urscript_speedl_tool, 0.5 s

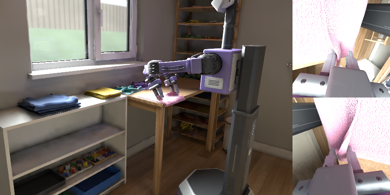R 247 431 1817, 41 85 -33, -66 53 54, 28. L 116 429 1657, 41 85 -34, 65 -53 -54, 28. Base. Camera 1243, 1 25 97, 100 -3 0

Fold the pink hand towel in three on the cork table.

speedl(in_tool([0.001, 0.063, -0.055, -0.06, -0.01, 0.00]), a=5) # right
rq_move(178) # right
speedl(in_tool([-0.002, -0.064, -0.056, 0.06, 0.00, 0.00]), a=5) # left
rq_move(179) # left
set_base([0.000, 0.000, 0.000])
